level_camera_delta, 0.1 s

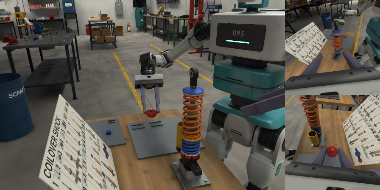R 21 428 889, 4 71 -70, -100 0 -6, 47. L 278 247 522, -55 57 61, 74 0 67, 88. Base. Camera 1357, -2 37 93, 100 4 0

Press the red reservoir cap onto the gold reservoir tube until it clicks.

R548475466500477499491 L500500500 B500500500
